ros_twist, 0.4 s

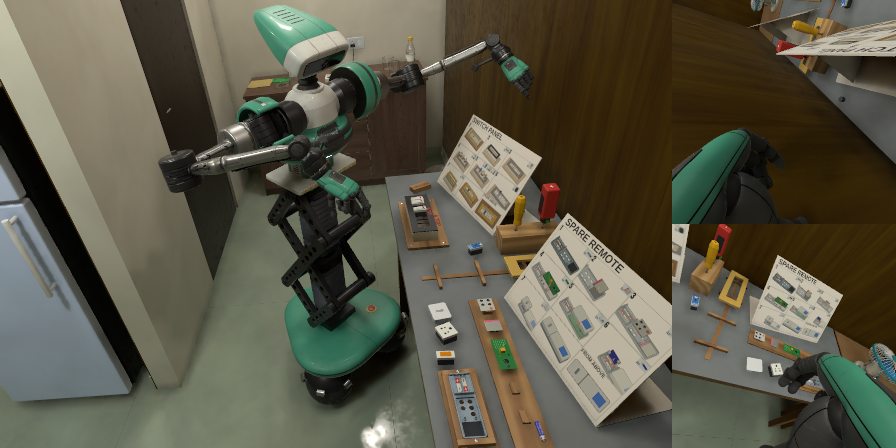R 412 -252 316, 1 0 -100, 91 41 1, 66, tips 16 6 125, 23 87 126, 6 87 126, -10 40 66, -21 39 60. L 407 717 339, 41 41 -82, -71 71 0, 38, tips 15 -10 124, 15 -83 125, 6 -43 75, -10 -40 66, -22 -39 60. Base. Camera 1169 -963 993, -62 55 -56, 71 70 -10

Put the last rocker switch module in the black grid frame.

right_twist: {linear: {x: 0.000, y: 0.000, z: 0.000}, angular: {x: 0.00, y: 0.00, z: 0.00}}
right_gripper: {position: 0.066}
right_thumb: {thumb_x: 0.000, thumb_y: 0.000, thumb_z: 0.000}
right_index: {index_x: 0.000, index_y: 0.000, index_z: 0.000}
right_middle: {middle_x: 0.000, middle_y: 0.000, middle_z: 0.000}
right_ring: {ring_x: 0.000, ring_y: 0.000, ring_z: 0.000}
right_little: {little_x: 0.000, little_y: 0.000, little_z: 0.000}
left_twist: {linear: {x: 0.001, y: -0.001, z: -0.060}, angular: {x: 0.00, y: 0.00, z: 0.00}}
left_gripper: {position: 0.038}
left_thumb: {thumb_x: 0.000, thumb_y: 0.000, thumb_z: 0.000}
left_index: {index_x: 0.000, index_y: 0.000, index_z: 0.000}
left_middle: {middle_x: 0.000, middle_y: 0.000, middle_z: 0.000}
left_ring: {ring_x: 0.000, ring_y: 0.000, ring_z: 0.000}
left_little: {little_x: 0.000, little_y: 0.000, little_z: 0.000}
cmd_vel: {linear: {x: 0.000, y: 0.000}, angular: {z: 0.000}}
